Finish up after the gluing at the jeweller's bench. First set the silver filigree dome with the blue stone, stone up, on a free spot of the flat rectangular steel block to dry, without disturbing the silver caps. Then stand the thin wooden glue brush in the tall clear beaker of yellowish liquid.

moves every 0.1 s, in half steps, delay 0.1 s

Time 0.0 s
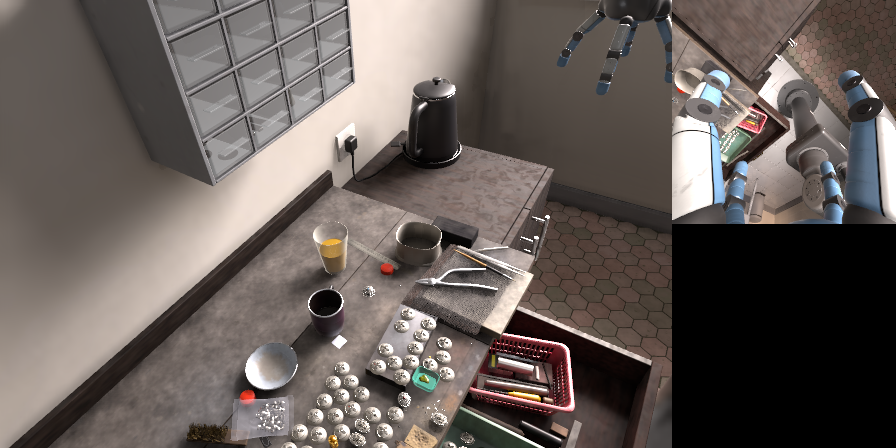C542 R613590441500600500581500442150t500414647i586500647m500586647r414500647e685557392

hold
R489512493500496500500t500506500i494500500m500494500r506500500
R469530484500490500500t500512500i489500500m500489500r511500500
R449548475500486500500t500511500i489500500m500489500r511500500
R439558470500482500500t500509499i490500499m500490499r510500499
R435562468500482500500t500506500i489500500m500489500r511500500
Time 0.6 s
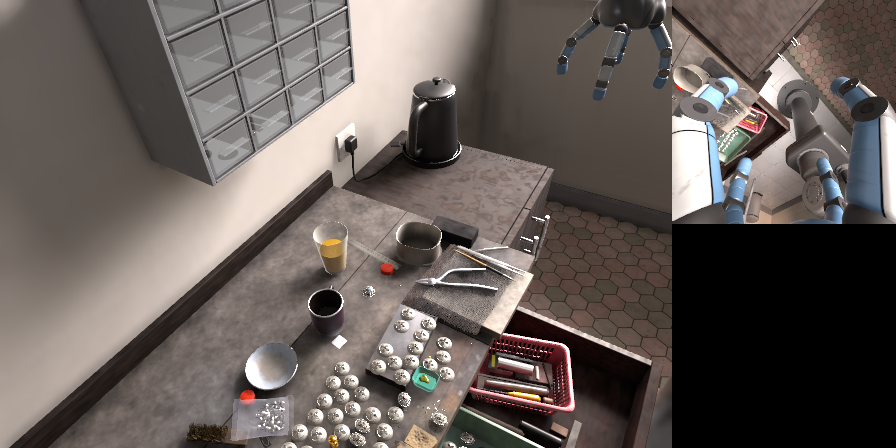C542 R610594439500600500583500445134t500425647i575500647m500575647r425500647e685557393

R435562468500480500500t500505500i489500500m500489500r511500500
R435564468500480500500t500505500i488500500m500488500r512500500
R435562468500480500500t500507500i489500500m500489500r511500500
R434564466500480500500t500508500i489500500m500489500r511500500
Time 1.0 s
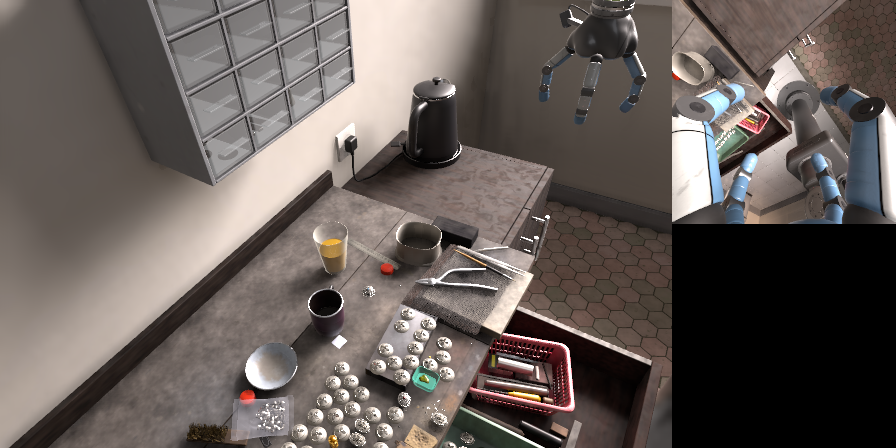C542 R600603434500600500589500454113t500433647i562500647m500562647r438500647e681558396

R432564467501480502500t500508500i488500500m500488500r512500500
R434564466501480502500t500509500i488500500m500488500r512500500
R434564466501482502500t500509500i488500500m500488500r512500500
R435562468500482500500t500509500i488500500m500488500r512500500
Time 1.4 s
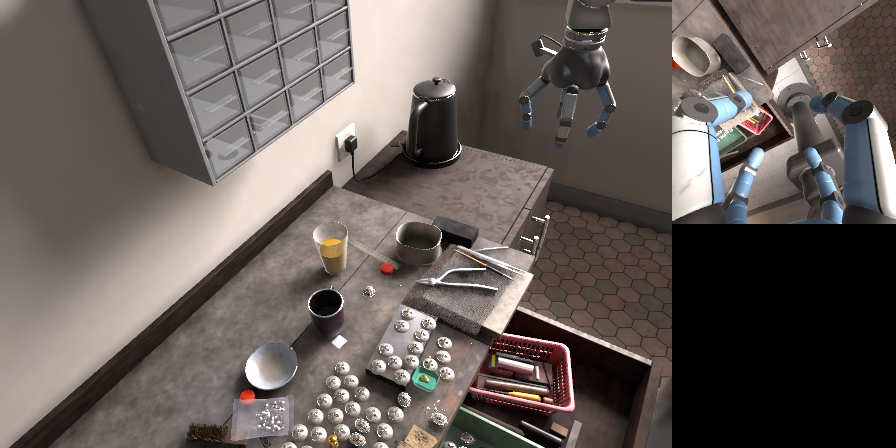C542 R590613429500600500593500463088t500443647i548500647m500548647r452500647e676560400

R434562466498482501500t500511500i487500500m500487500r513500500
R433562469498480501500t500512500i487500500m500487500r513500500
R432564467500480500500t500512500i487500500m500487500r513500500
R432564467500480500500t500513500i487500500m500487500r513500500
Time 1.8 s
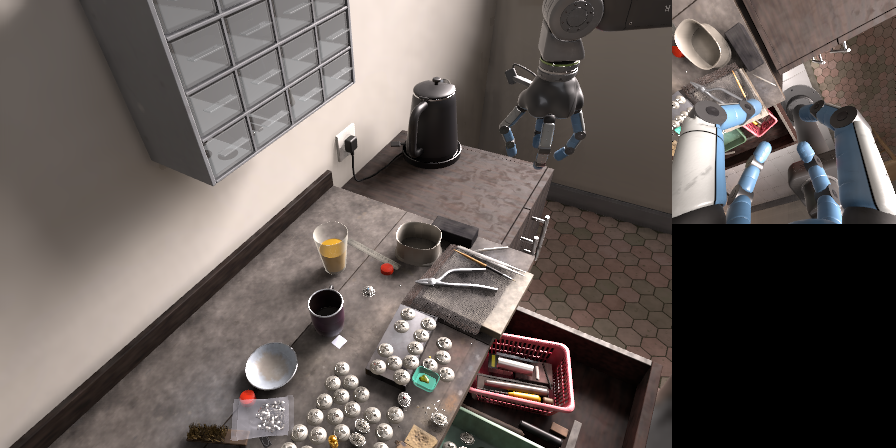C542 R580622425500600500596500472060t500457647i533500647m500533647r467500647e669563404

R434564466500480500500t500513500i487500500m500487500r513500500
R435564468501480502500t500513499i493500499m500493499r507500499
R435564468501480502500t500513500i494500499m500495499r505500499
R435562468501480502500t500503500i496500499m500496499r504500499
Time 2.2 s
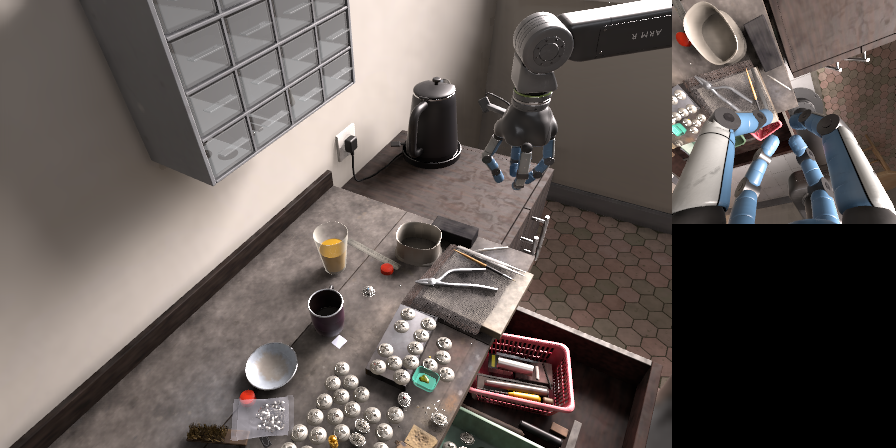C542 R570632420501600500598499483029t500473647i519500647m500519647r481500647e660567408

R435564468500480500500t500506497i486500494m500485494r515500494
R435564468500480500500t500503500i499500500m500499500r501500500
R439568470500480500500t500505499i495500498m500496498r504500498e439532512
R451568474500484500500t500512495i486500492m500486492r514500492
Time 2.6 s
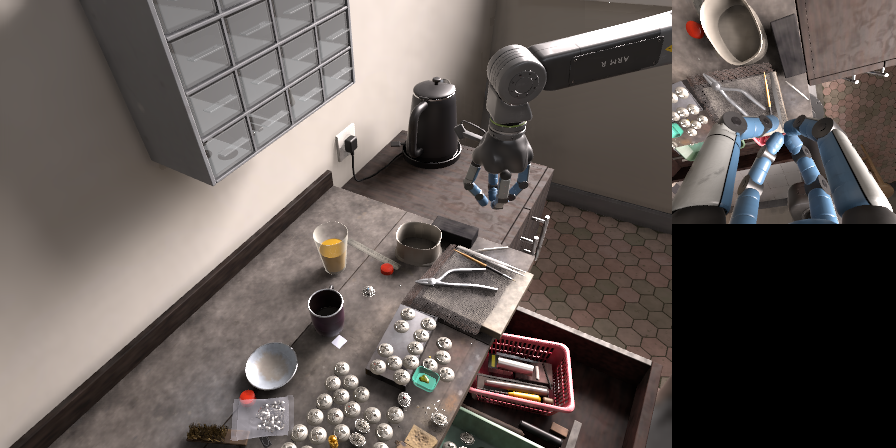C542 R560642415501600500600499493013t500482645i510500644m500510644r490500644e651572412

R463566483t500501501i505500502m500504502r496500502
R478564488t500502500i498501499m500497499r503501499
R489562493t500497502i508501503m500507503r492501503
R495550496
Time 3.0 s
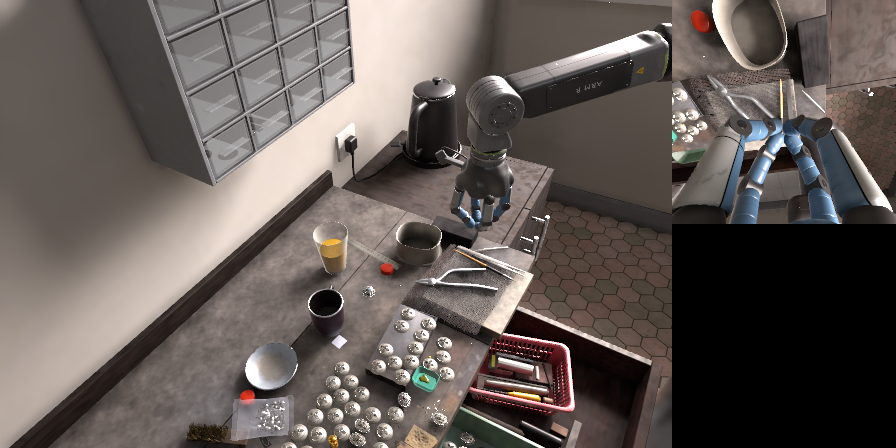C542 R553652412501600500600499500009t500486645i510499644m500511645r490499644e644576413

R498534501
Rt500499501
Ri501500501
hold
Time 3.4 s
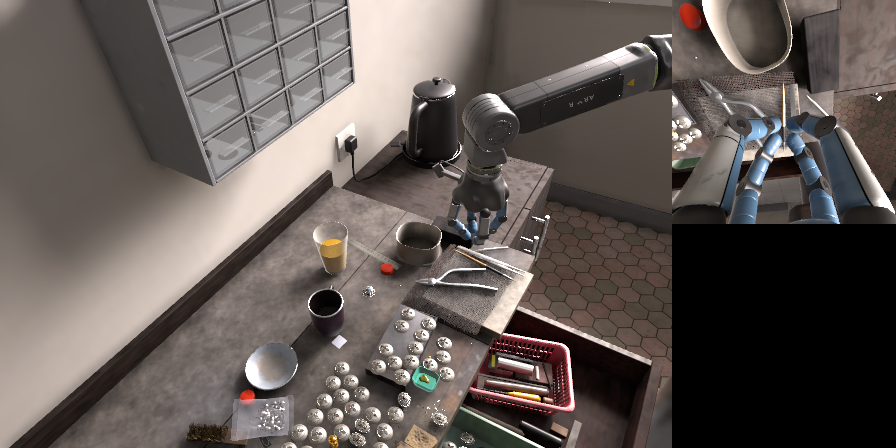C542 R553658411501600500600499500015t500484646i516500646m500515646r484500646e642579414

hold
R500504500
R499522498
R498544497
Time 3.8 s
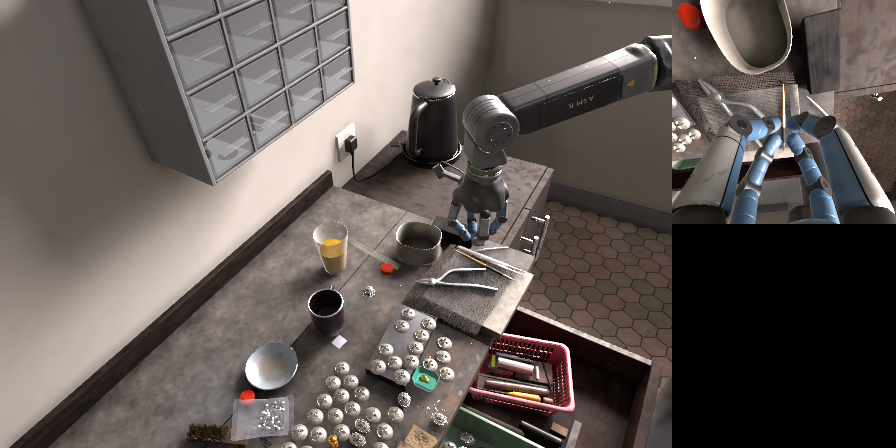C542 R553659411501600500600499500016t500484647i516500647m500516646r484500646e642579414

R497562495500498500500
R497566495
R497558495
R498546497
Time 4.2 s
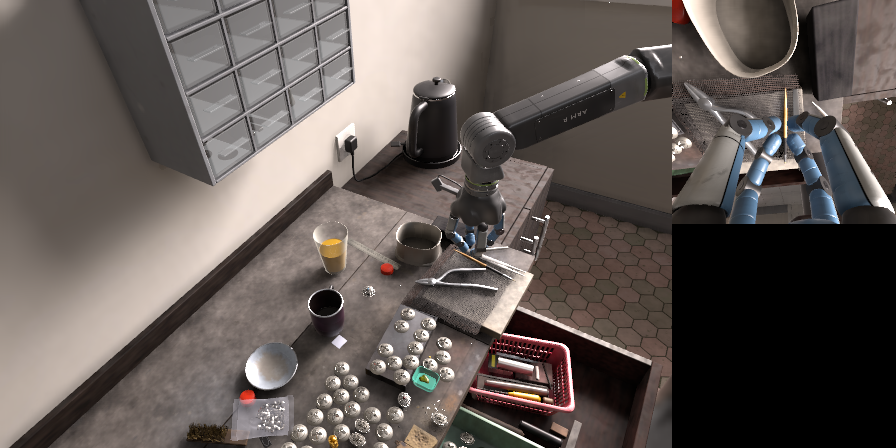C542 R552667411501600500600499501016t500484647i516500647m500516646r484500646e641582416

R498530497
R499522498
R499514498
R499512498
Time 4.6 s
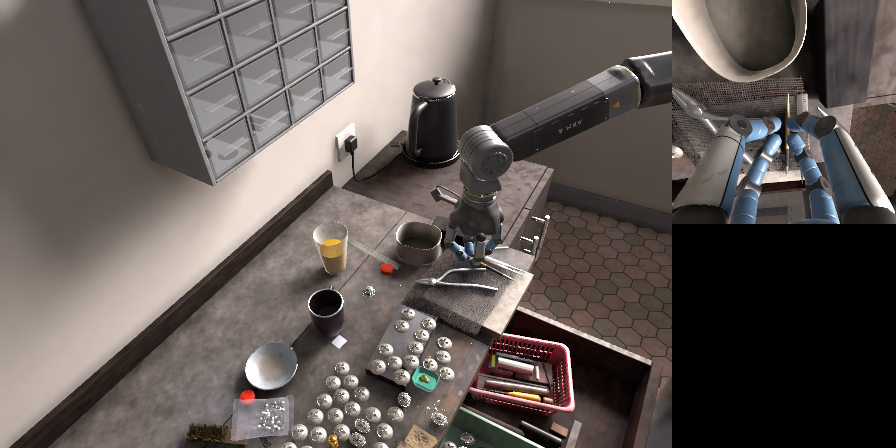C542 R552672410501600500600499501016t500484647i516500647m500516646r484500646e639584417

hold
R499504498
hold
Rt500503500i497500500m500498500r502500501
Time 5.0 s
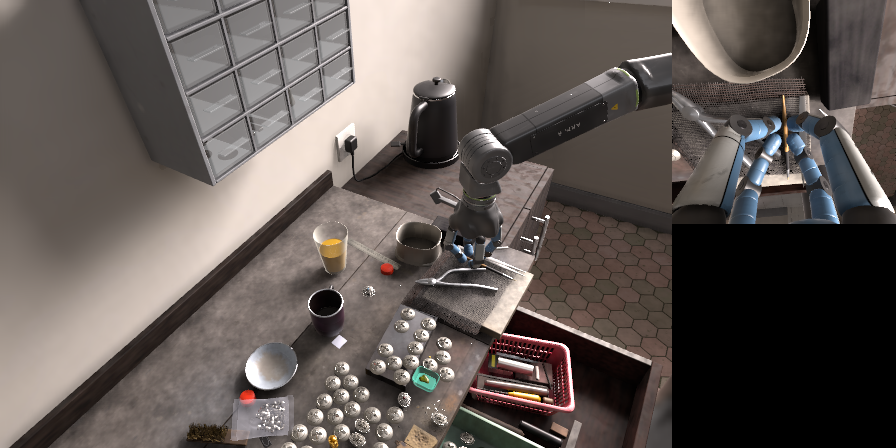C542 R552673410501600500600499501016t500484647i516500647m500516646r484500646e639585417

Rt500505500i495500500m500495500r504500501
Rt500505500i495500500r505500500
Rt500505500i494500500m500495500r506500500
Rt500505500i494500500m500495500r506500500
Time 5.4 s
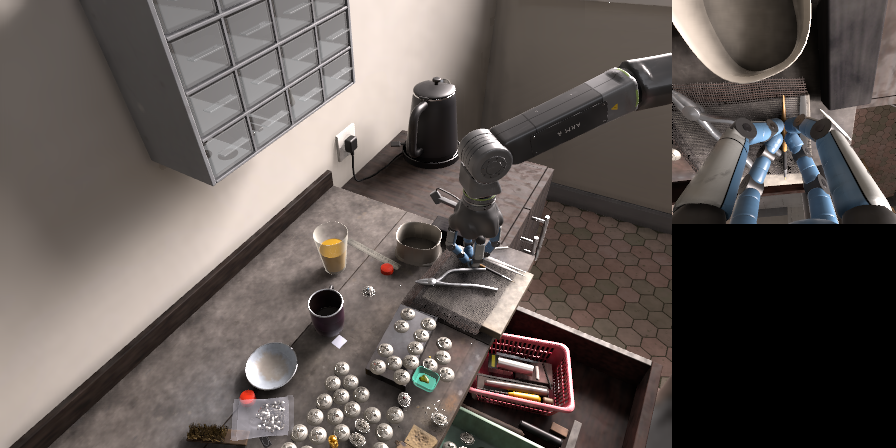C542 R552673410501600500600499501007t500489647i512500647m500512647r488500647e639585417

Rt500500499i499500500m500499500r506500500
Rt500503498i495500497m500496498r505500497
Rt500504498i493500496m500494497r505500496
Ri494500497m500495497
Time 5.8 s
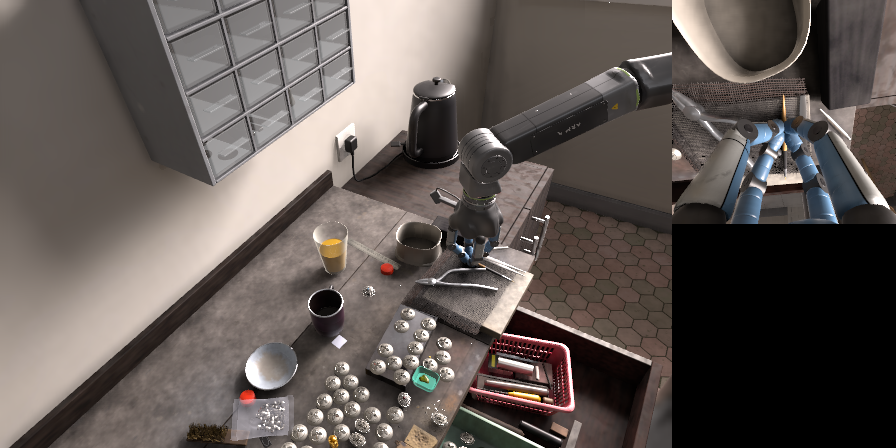C542 R552673410500600500600500501004t500490647i510500647m500510647r491500647e639585417

Rt500504498m500495497r505500497
hold
hold
R500492500e501490494
R499480498
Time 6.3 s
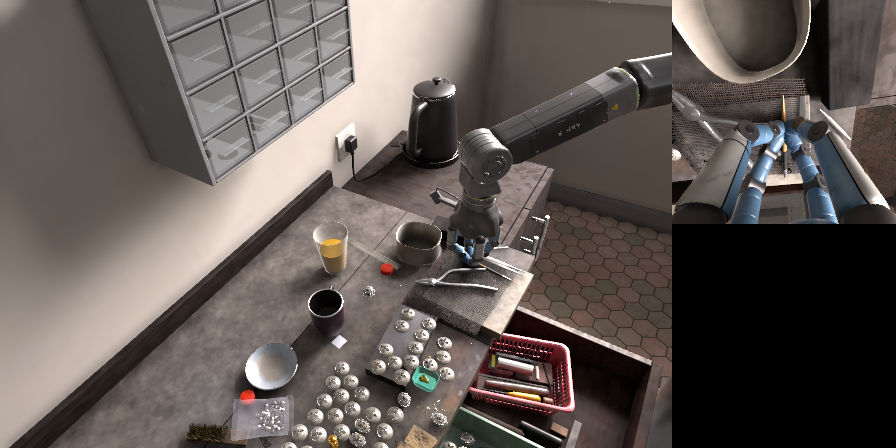C542 R552673410500600500600500501002t500492646i509500647m500510647r490500647e639585417

R492462495500506500500
R485446491500512500500
R472436482500522500500
R461434475500530500500
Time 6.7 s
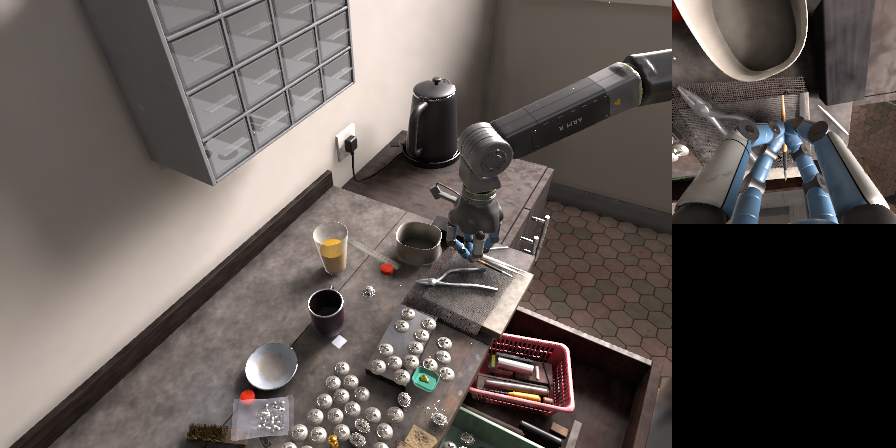C542 R551669409500600500600500499002t500492646i509500647m500510647r490500647e639582416

R449446468500538500500
R442464463500544500500
R434482459500550500500
R428494458500552500500
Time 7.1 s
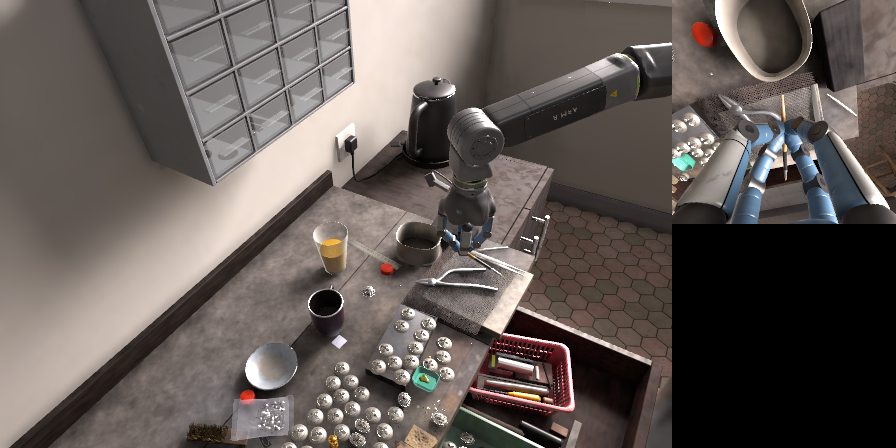C542 R544660405500600500598500481002t500492646i509500647m500510647r490500647e634580412

R423500456500552500500
R422504455501552502500
R422504455501552502500e426518454
R421504453501552502500
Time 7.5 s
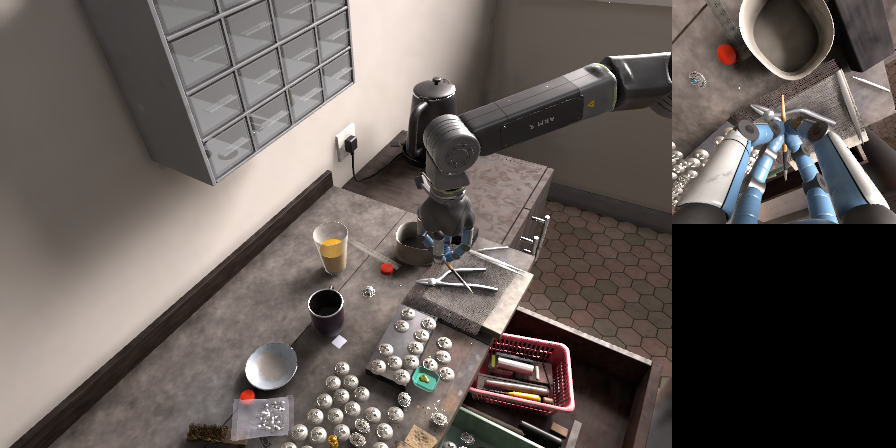C542 R533660399501600500590499455002t500492646i509500647m500510647r490500647e623582407

R421502453501552502500
R421504453500552500500
R424504454500552500500
R424504454500552500500
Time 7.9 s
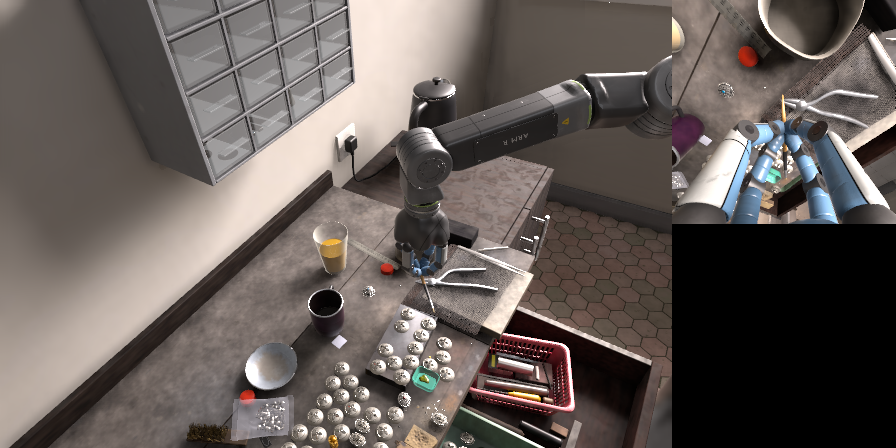C542 R521660392500600500574500433002t500492646i509500647m500510647r490500647e612586399

R424504454501552502500
R425508455501550502500
R431518458501548502500
R440532465500544500500
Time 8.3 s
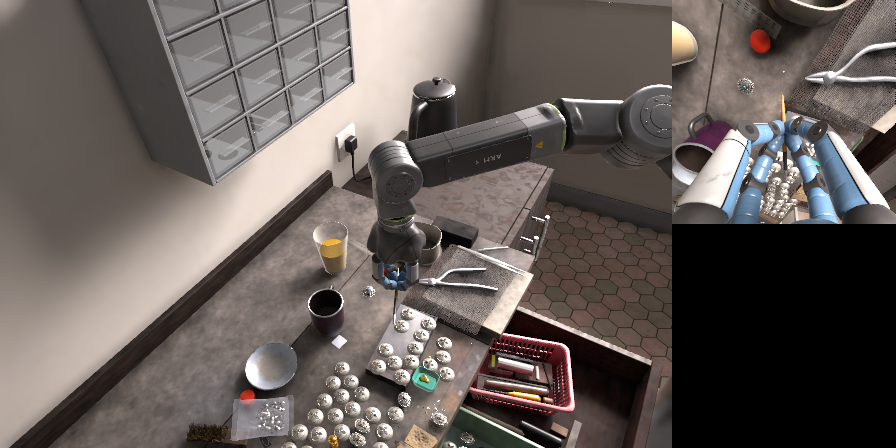C542 R510661385500600500553500415002t500492646i509500647m500510647r490500647e601593390

R455550474500536500500
R468560482500528500500
R482552490
R490534495501510502500
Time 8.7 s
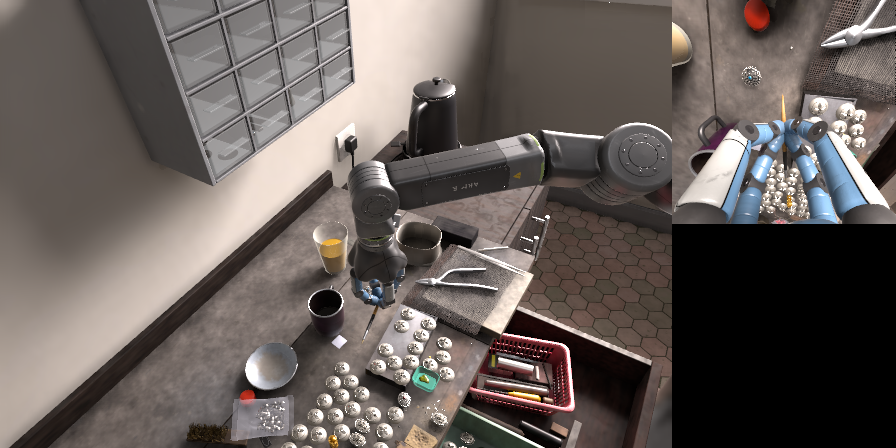C542 R502667380500600500534500406002t500492646i509500647m500510647r490500647e593602381

hold
hold
hold
hold
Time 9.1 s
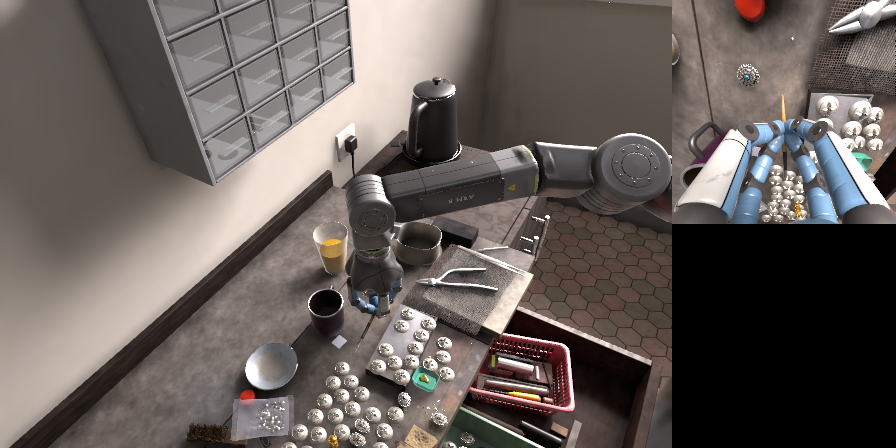C542 R500671379500600500530500405002t500492646i509500647m500510647r490500647e592604380

hold
R498518501e497504495
R499532503
R499540503
R499536503
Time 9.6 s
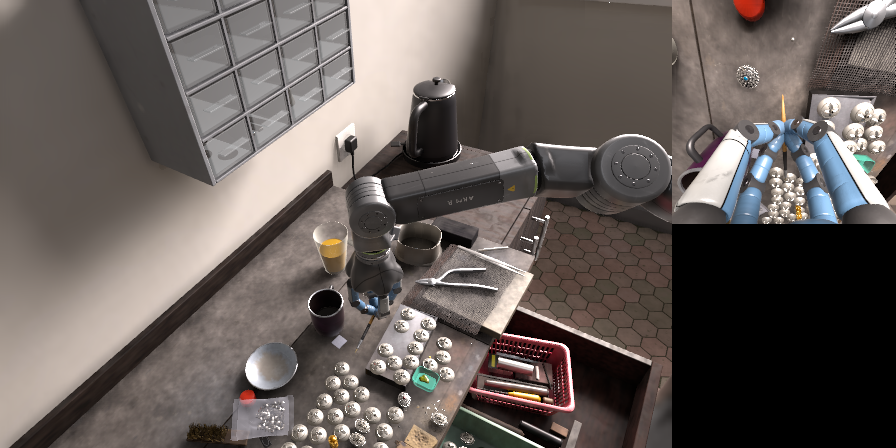C542 R500673380500600500530500405002t500492646i509500647m500510647r490500647e592605380

R500528500
R500520500
R500514500t500500499i498500498m500498498r502500498
Rt500496500i503500499m500502499r497500499
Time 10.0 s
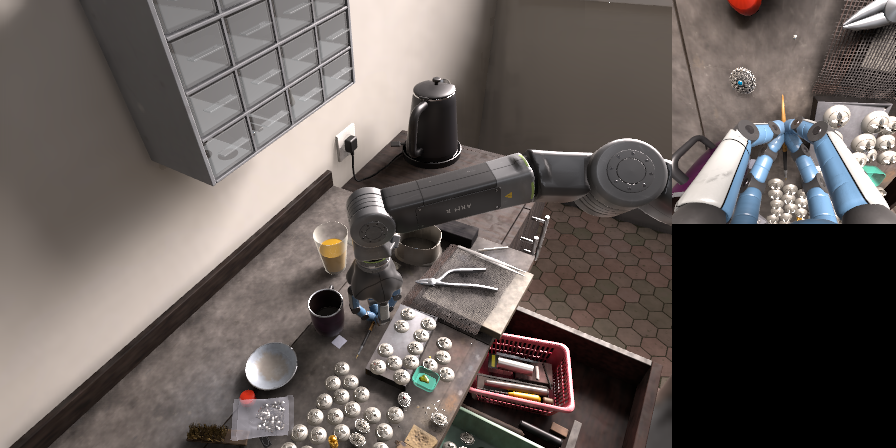C542 R500678380500600500530500405002t500492646i509500647m500510647r490500647e591606381

Rt500493500i506500500m500505500r494500500
Ri506500501m500505501
Rm500504501
Ri502500500
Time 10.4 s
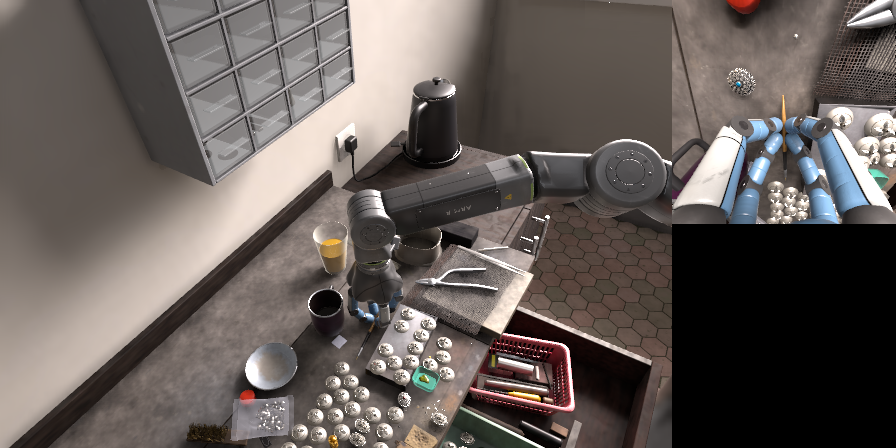C542 R500679380500600500530500405012t500485646i514500646m500514646r486500646e591607381

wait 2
R500486500
R500470500t500502500i497500500m500497500r503500500
R502446499500502500500t500504500i495500500m500495500r505500500
R507430496500504500500t500504500i495500500m500495500r505500500
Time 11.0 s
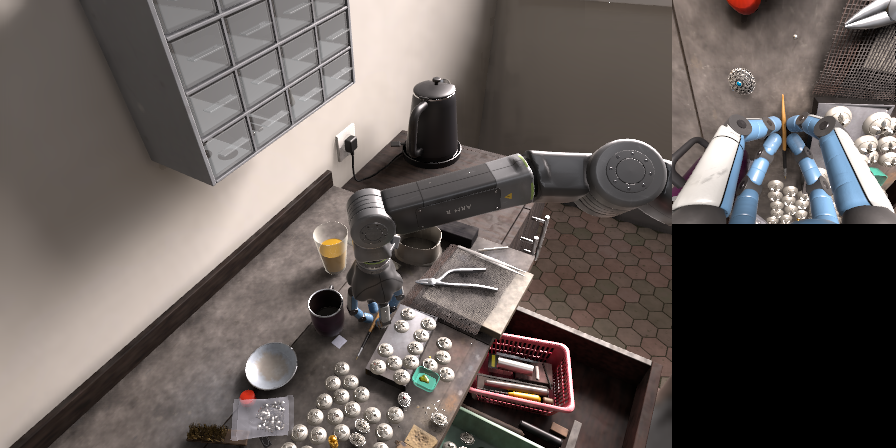C542 R500677380500600500530500405015t500485646i515500647m500515647r485500647e592606381

R528428487500508500500t500501500i499500499m500498499r501500499
R553440479499510498500t500503499i494500497m500493497r506500497e547418537
R580460469500512500500t500501500i499500500m500499500r501500500
R601478465500512500500t500501499i498500499m500497499r502500499
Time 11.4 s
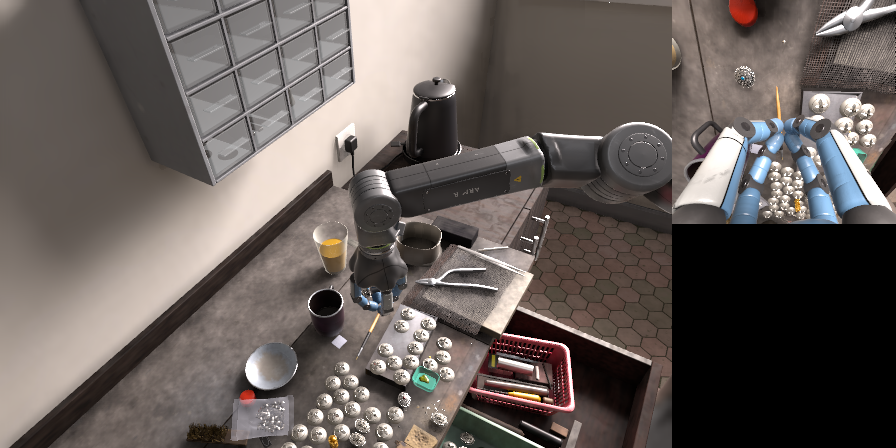C542 R503667378500600500527500404006t500488646i511500646m500510646r489500646e595599383

R613492462499512498500t500504498i493500497m500492496r507500497
R618500459499512498500t500508496i488500494m500487493r512500494e583412538
R614508459499510498500t500505498i493500497m500492496r507500497
R604518463499510498500t500501500i498501499m500497499r502501499
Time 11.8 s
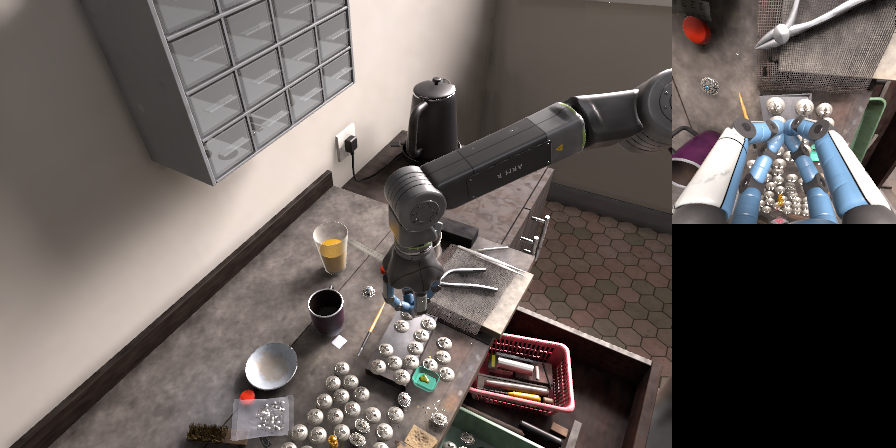C542 R518665373499600500521500402002t500490645i508499645m500508646r492499645e607584391

R576534474
R547548485t500499500i500501500m500499500r500501500
R521554492t500502499i496500499m500496498r504500499
R508550497
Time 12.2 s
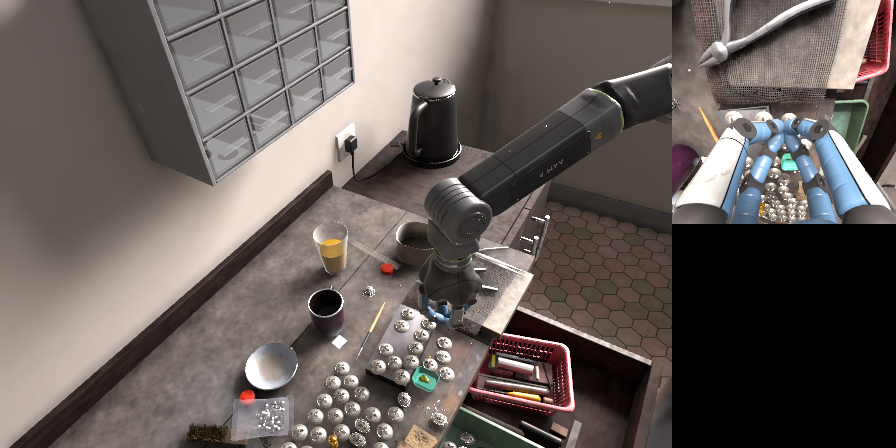C542 R532668368500600500517500401004t500489646i509500646m500509646r491500646e615577394

R504540502
R504530507t500501500i501501500m500501500r499501500
R509520511
R512512516t500501500
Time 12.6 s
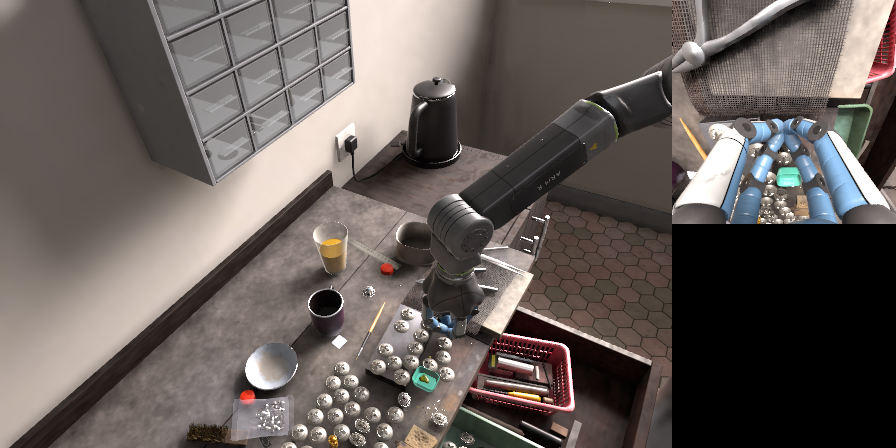C542 R533675368500600500517500401005t500489646i509500646m500510647r491500646e614579395

R514506519
R514504522e512490504
R514504522t500499501r500499500e512492504
R513504525
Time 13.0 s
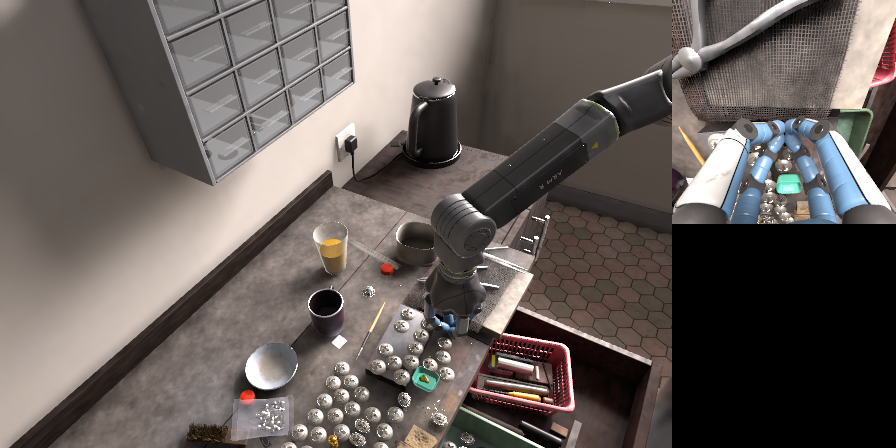C542 R534676370500600500517500401004t500491646i510501646m500511647r490501646e615579396

R513506528
R511506529t500496502i500498500
R508506528t500497502i500498501
R502502525i501497501
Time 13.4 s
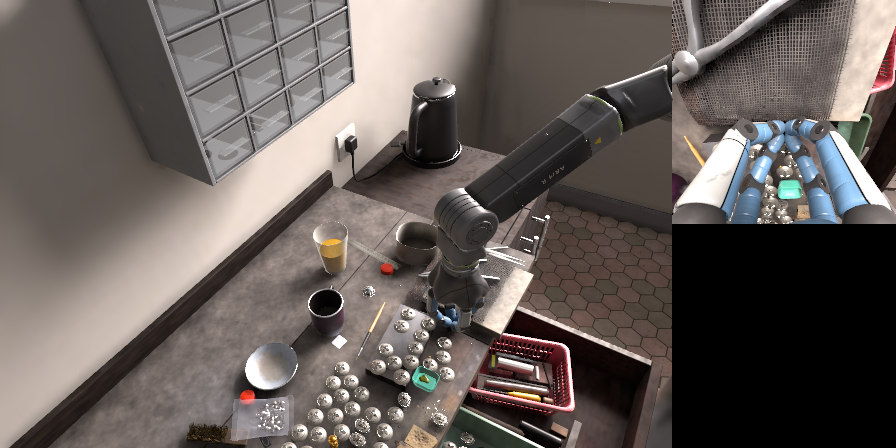C542 R536677374500600500517500401005t500490646i509502646m500512647r489500647e617578397

R496502528i501496501
R490502525r501500500
R486504523t500499500i502495501
R482504521
